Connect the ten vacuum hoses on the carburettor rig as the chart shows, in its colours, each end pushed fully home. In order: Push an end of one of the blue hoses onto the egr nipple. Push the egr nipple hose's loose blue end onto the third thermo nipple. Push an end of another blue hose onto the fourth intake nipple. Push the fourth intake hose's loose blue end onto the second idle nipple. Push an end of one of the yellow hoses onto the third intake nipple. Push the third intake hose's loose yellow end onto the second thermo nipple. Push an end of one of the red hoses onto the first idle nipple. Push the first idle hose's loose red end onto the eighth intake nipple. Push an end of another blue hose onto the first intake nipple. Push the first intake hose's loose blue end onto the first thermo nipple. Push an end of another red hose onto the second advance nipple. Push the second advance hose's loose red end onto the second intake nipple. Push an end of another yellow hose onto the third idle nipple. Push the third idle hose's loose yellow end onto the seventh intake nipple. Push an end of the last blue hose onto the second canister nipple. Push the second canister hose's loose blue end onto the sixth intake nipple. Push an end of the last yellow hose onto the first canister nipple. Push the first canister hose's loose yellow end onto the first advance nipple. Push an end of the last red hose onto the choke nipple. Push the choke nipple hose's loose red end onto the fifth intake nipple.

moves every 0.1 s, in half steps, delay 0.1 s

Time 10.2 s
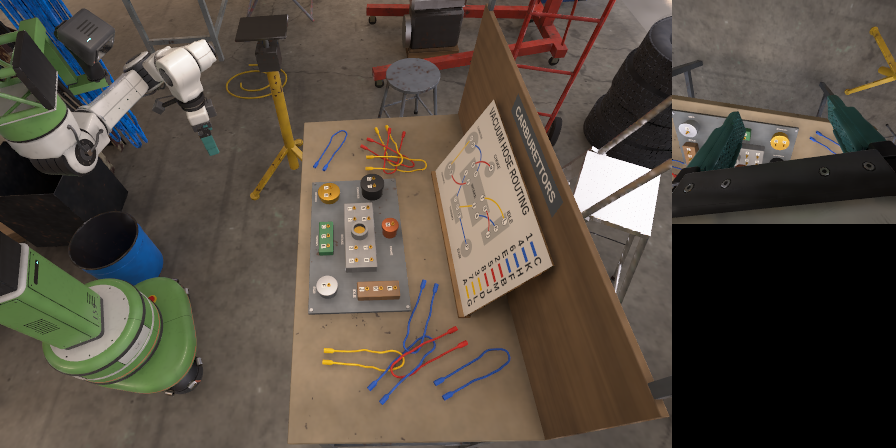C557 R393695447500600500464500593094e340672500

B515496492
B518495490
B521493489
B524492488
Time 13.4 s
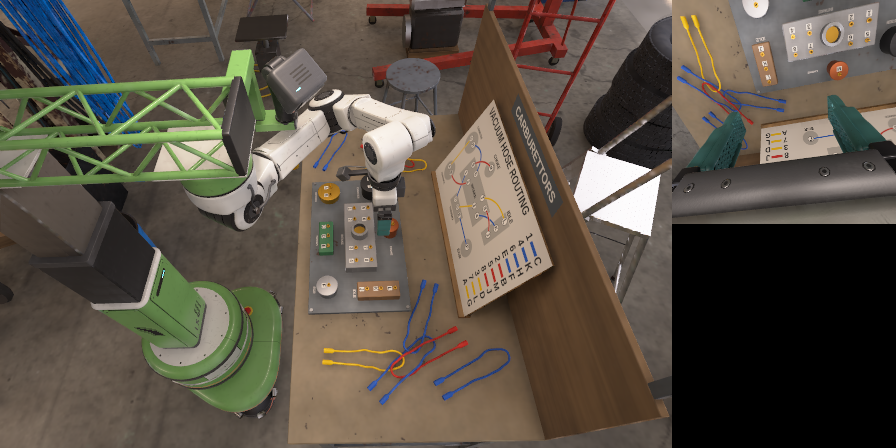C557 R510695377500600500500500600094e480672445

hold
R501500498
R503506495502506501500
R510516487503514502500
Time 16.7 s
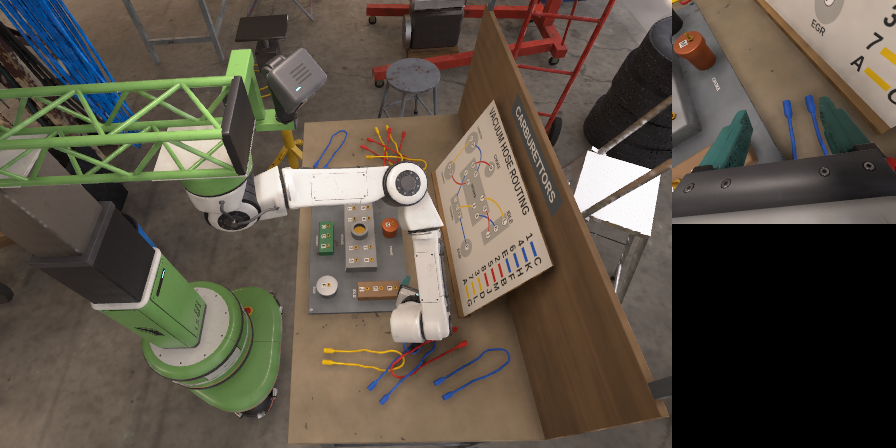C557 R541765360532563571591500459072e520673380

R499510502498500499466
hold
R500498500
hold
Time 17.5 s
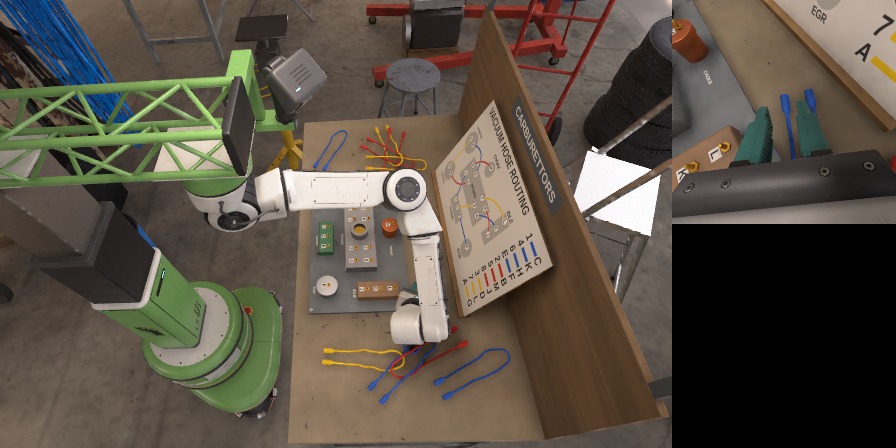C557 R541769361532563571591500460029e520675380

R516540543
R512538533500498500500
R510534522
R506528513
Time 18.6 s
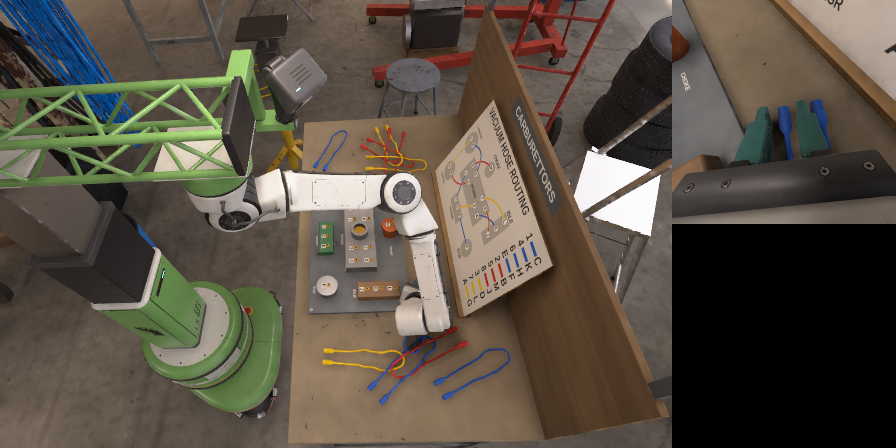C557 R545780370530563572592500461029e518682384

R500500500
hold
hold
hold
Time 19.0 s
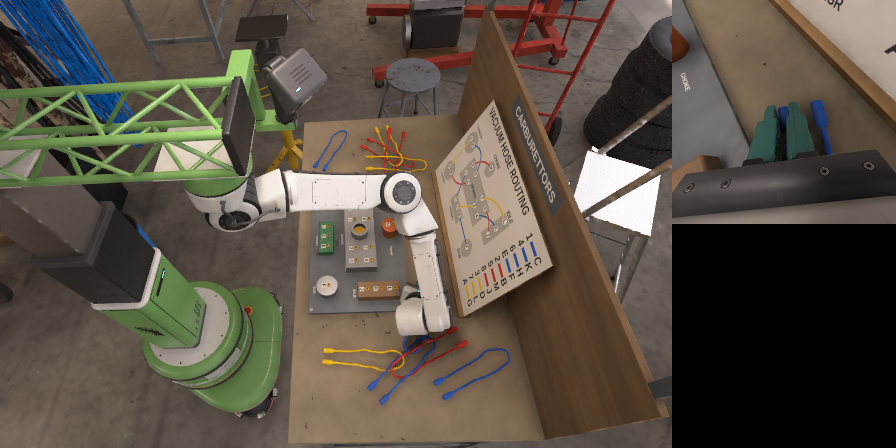C557 R545780370530563572592500461012e518682384

hold
Re494514513
Re486530529
Re481538538
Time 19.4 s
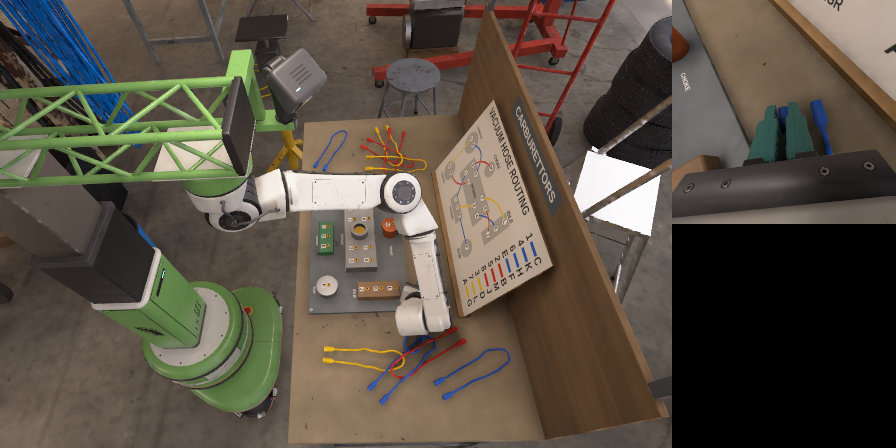C557 R545780370530563572592500461012e518683384

Re479544534
R500492500
R497480501e496498518
R494464499496500502500e500480523
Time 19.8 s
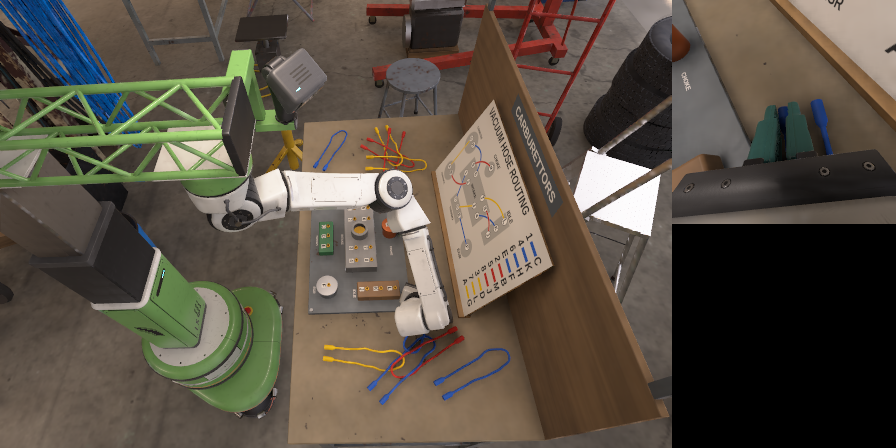C557 R545779370530563572592500461012e515690391

R492452497493500507500
R489438498489500510500
R488426497486502510500
R484412495483502515500
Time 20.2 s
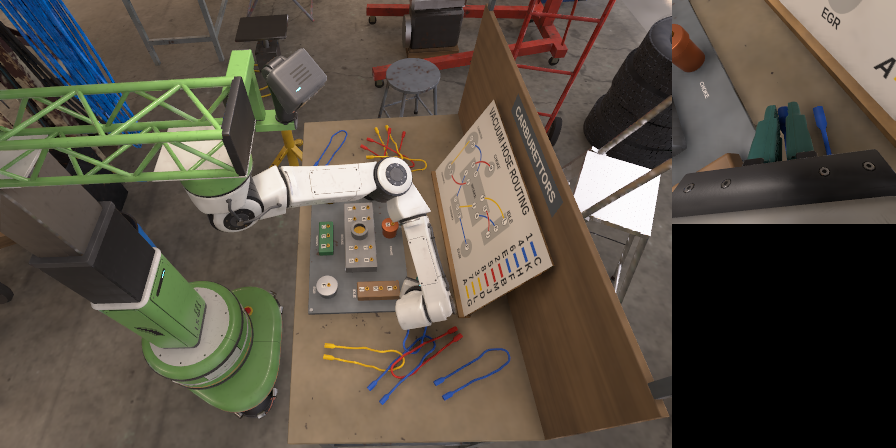C557 R543770369528568568592502461012e514684397

R483400494479504518500
R481392493476504520500e477444568
R481390493472504523500e470450566
R479392492471504524500e469448561
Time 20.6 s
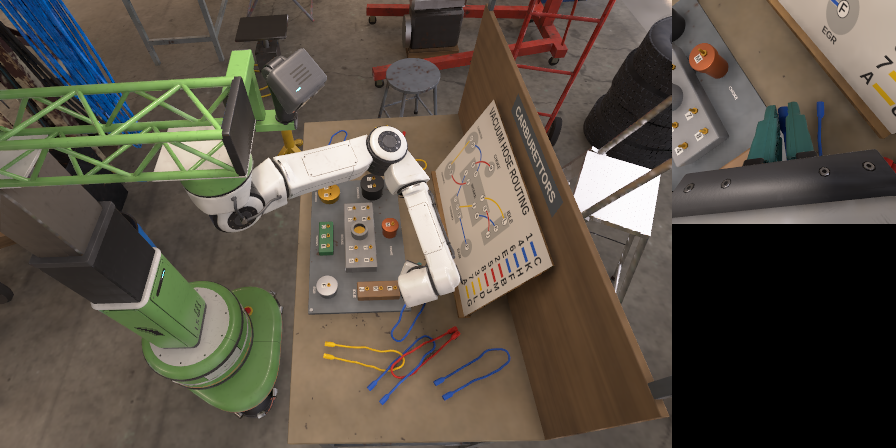C557 R540749368521580557590507457012e511672410

R479392492470504526500e469450554
R476394490468506525500
R471400489469506523500e467496545
R465410488469506523500e471530536
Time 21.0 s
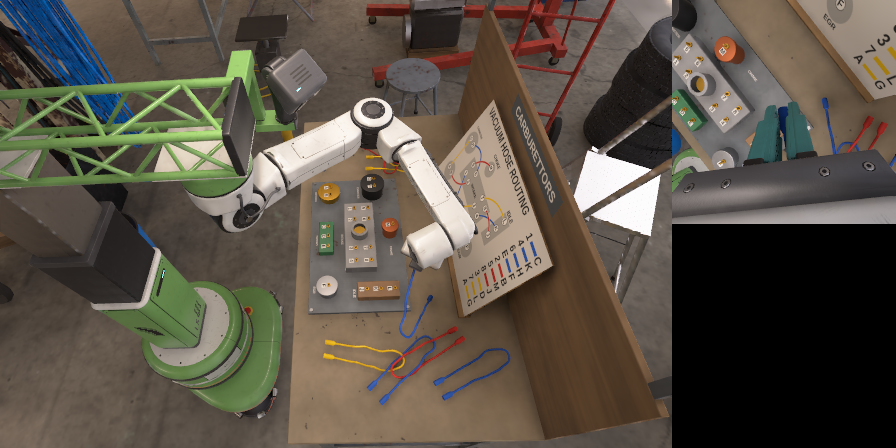C557 R534724366505594534586513451012e503662424

R456424487469506523500e473546532
R445438487467506522500e473540528
R434452485467506522500
R425464481468506520500e468522532
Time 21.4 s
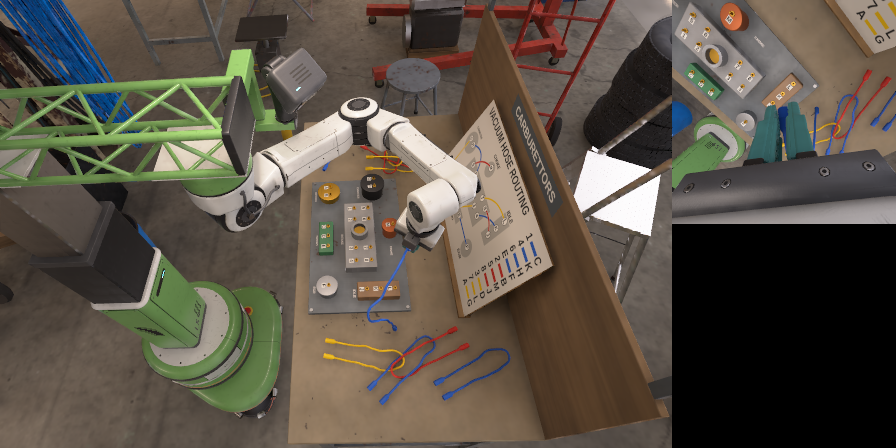C557 R526710364493599514582514444012e499668429

R416478480468506520500e463520533
R408488481467506522500e453516541
R403496477466504521500e445508546
R408506478466504521500e442526544
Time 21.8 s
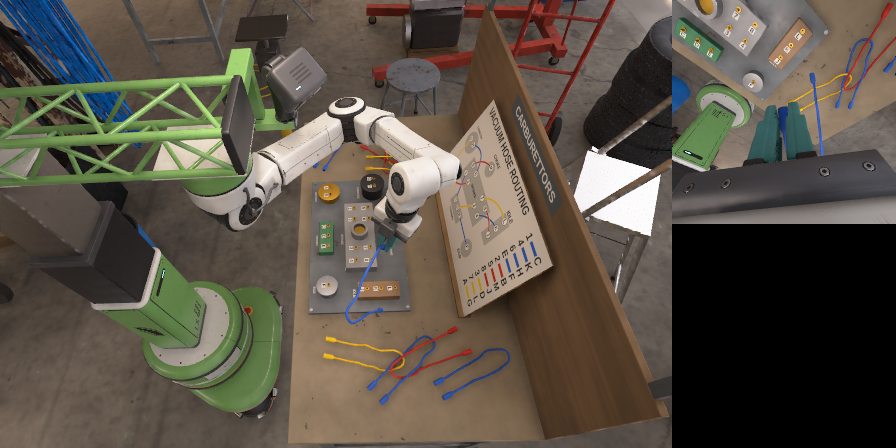C557 R509704360479597492577512437012e491672437

R416514480464506520500e441558534
R431528483465506518500e441580522
R441538485471504517500e442588513
R455548489475504513500
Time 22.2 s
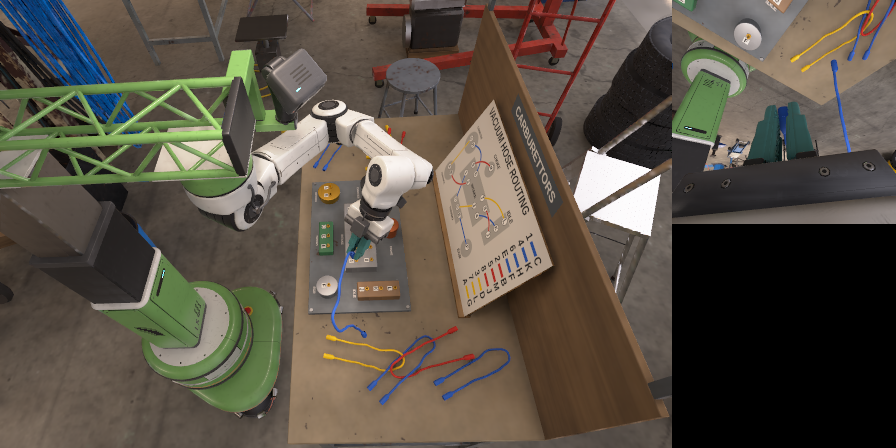C557 R491707356465589470573506432012e478682444

R468562492480502509500
R479572496484502507500
R487578501487502506500
R490580508e446552497
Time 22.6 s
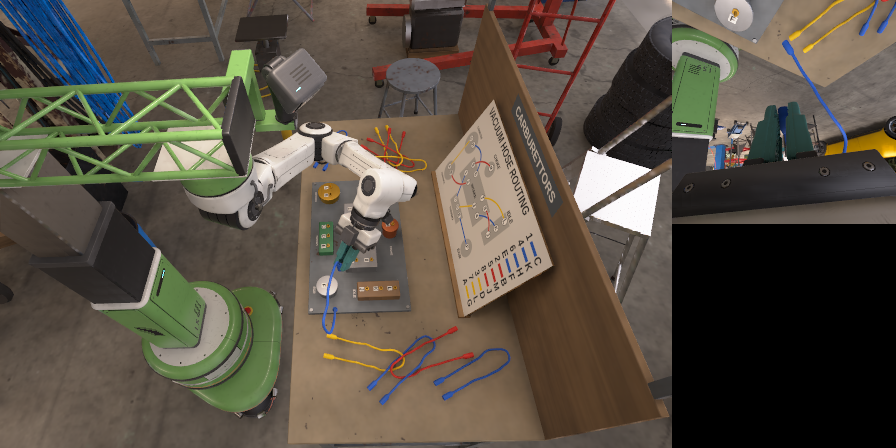C557 R483719354458580457572501430012e466700444

R487578513e448536500
R483572520500500500500e445528501
R481568523e442524502
R479562527
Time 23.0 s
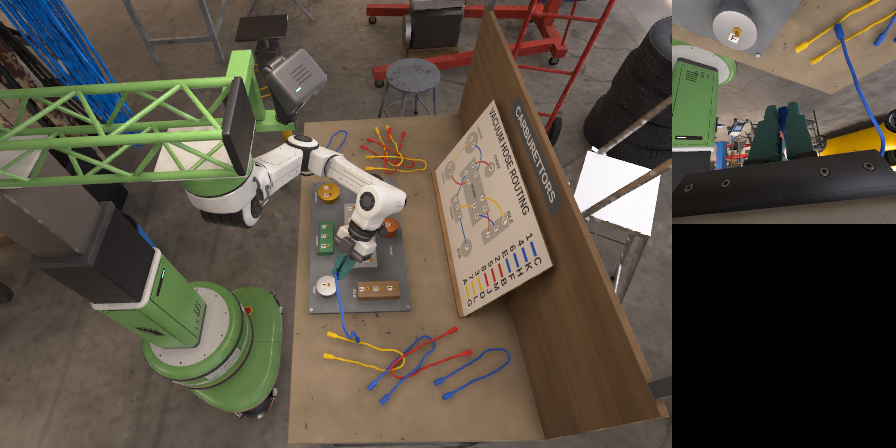C557 R481736357456578455571500430012e454710444

R476558527
R479556527
R481554523
R483550520
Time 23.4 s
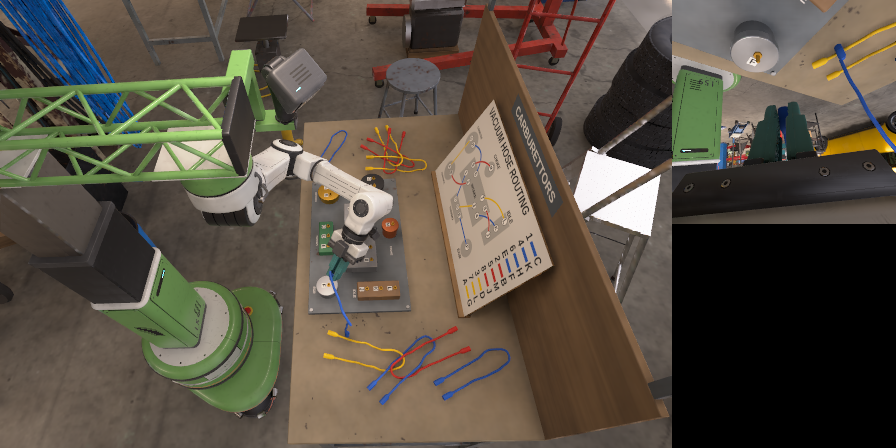C557 R476749362456578455571499430012e442713444

R488544516
R491536511
R494530506
R498522503
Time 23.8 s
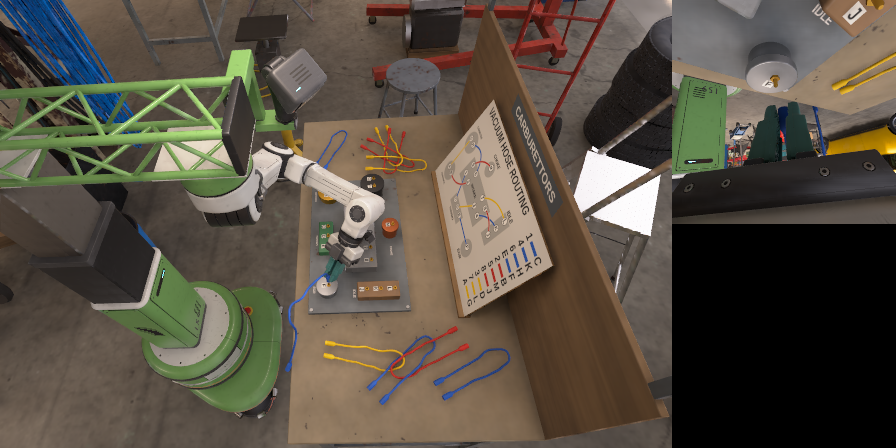C557 R473759366456578455571500430012e435715444

R500514500
R500508500
hold
hold
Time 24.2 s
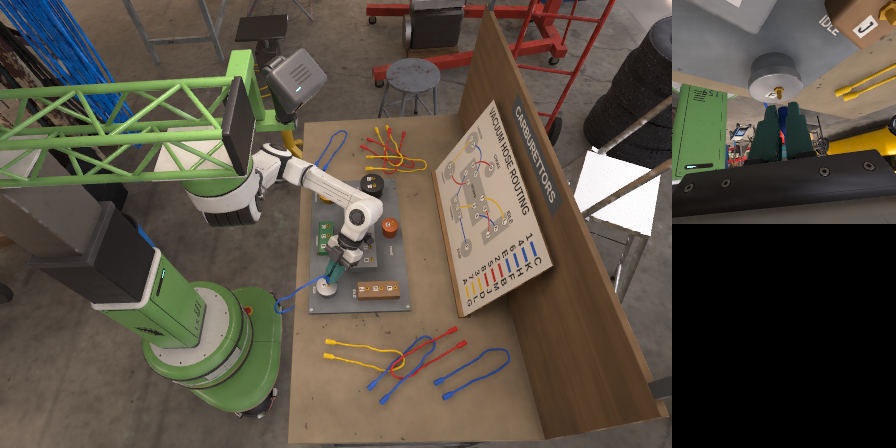C557 R473762366456578455571500430012e434716444

hold
hold
hold
hold
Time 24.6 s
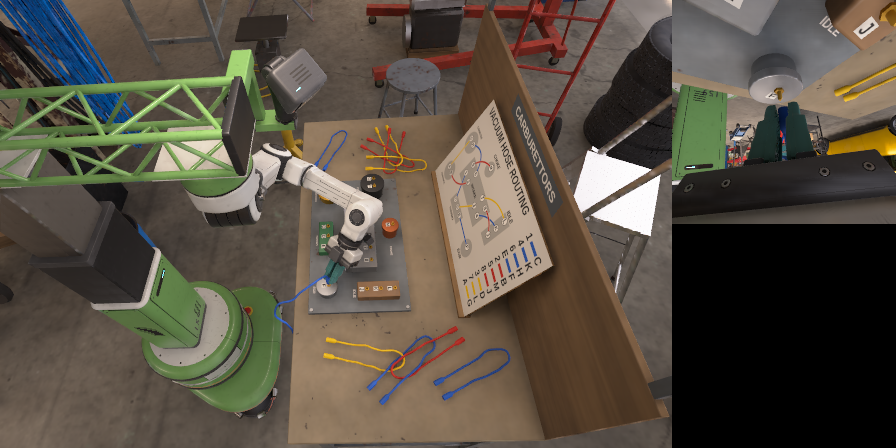C557 R473763366456578455571500430012e434716444

hold
hold
hold
hold
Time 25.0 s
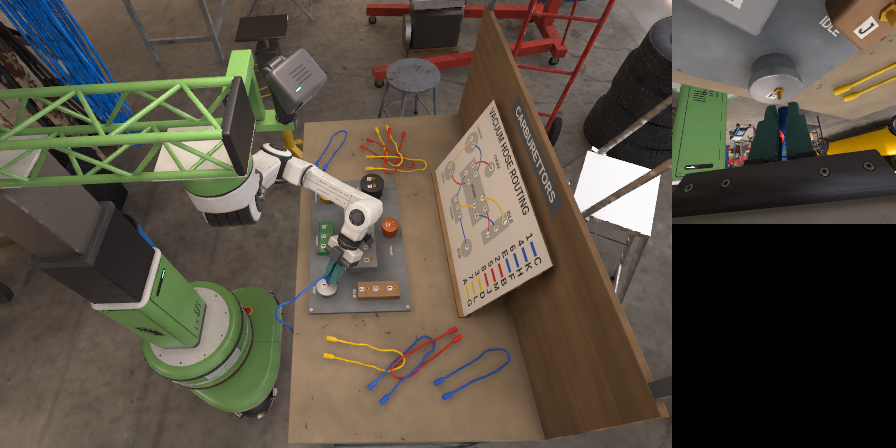C557 R473763366456578455571500430012e434716444

hold
hold
hold
hold
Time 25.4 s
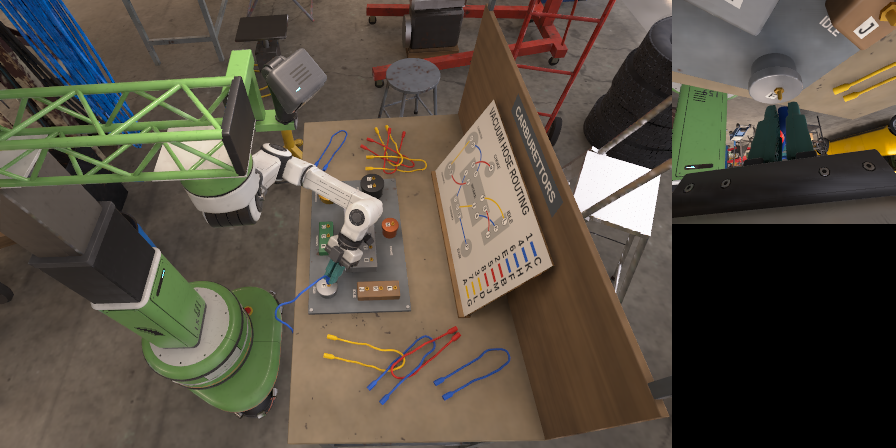C557 R473763366456578455571500430012e434716444

hold
hold
hold
hold
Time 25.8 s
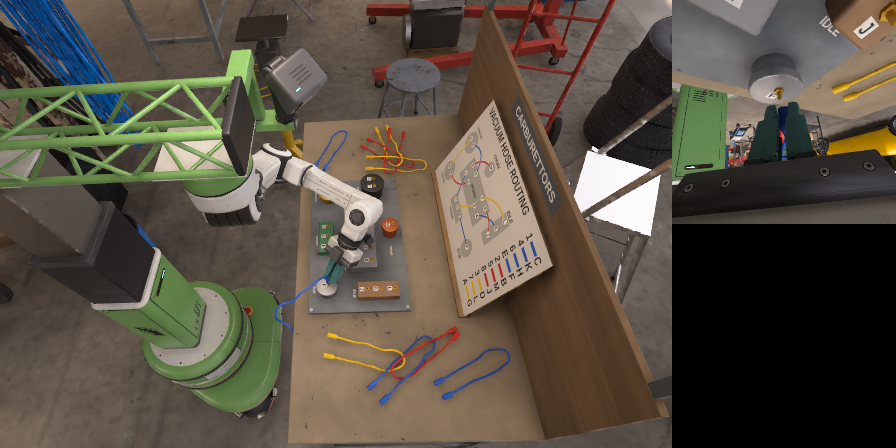C557 R473763366456578455571500430012e434716444

hold
hold
hold
hold
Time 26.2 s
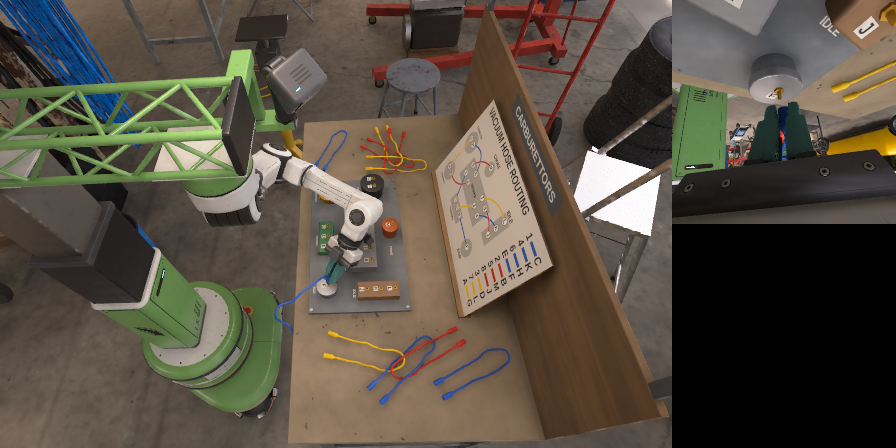C557 R473763366456578455571500430012e434716444

hold
hold
hold
hold
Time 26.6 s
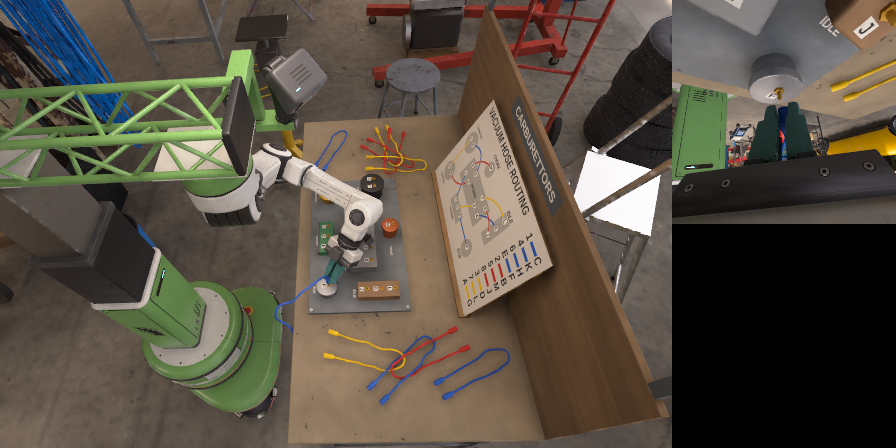C557 R473763366456578455571500430012e434716444

hold
hold
hold
hold
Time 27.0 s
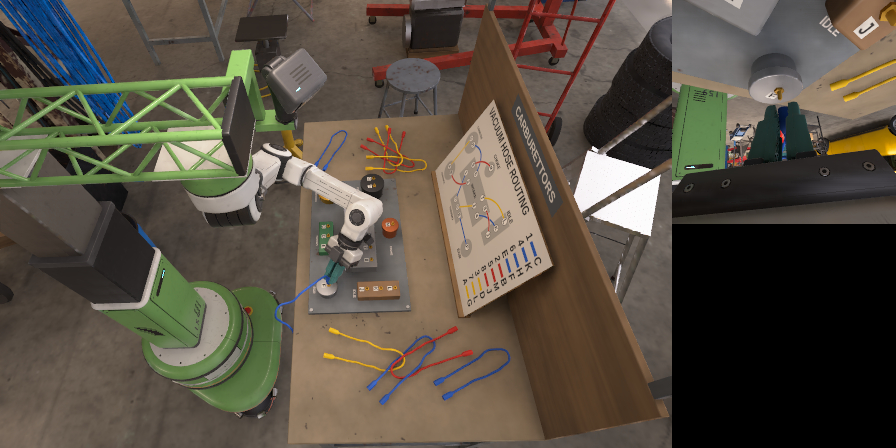C557 R473763366456578455571500430012e434716444

hold
hold
R500506500
R500512500
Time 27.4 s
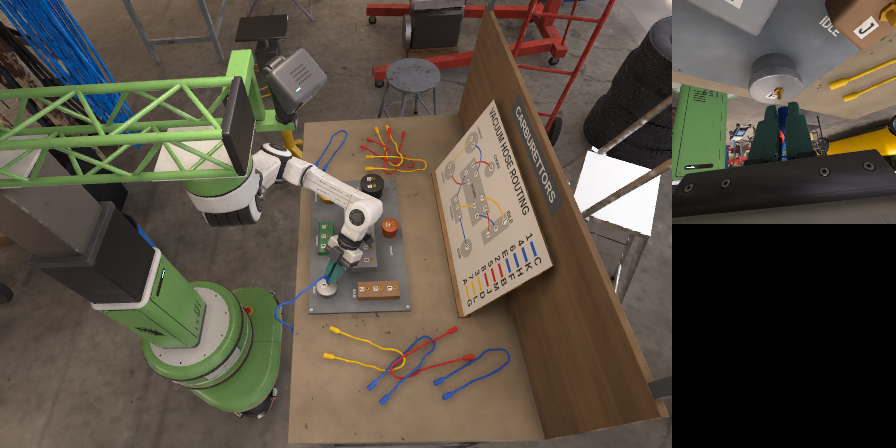C557 R473763366456578455571500430012e434716444

R500516500
R500514500
R500514500
R500516500
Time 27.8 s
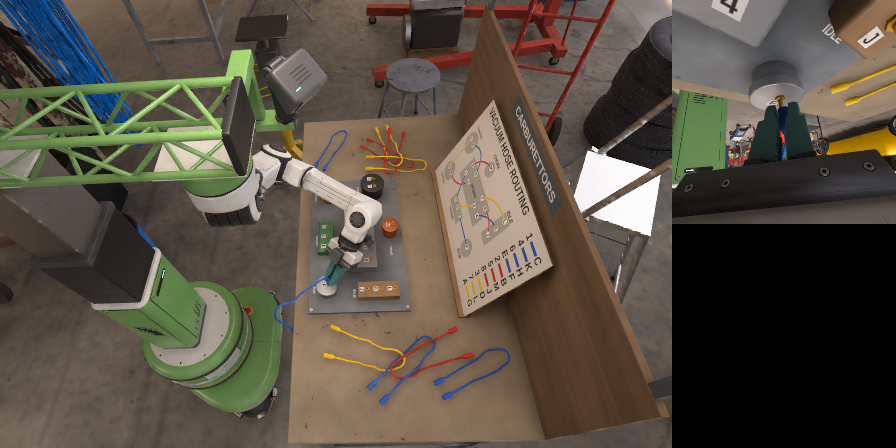C557 R473765366456578455571500430012e433717443

R501526498
R503532495
R502528497
hold
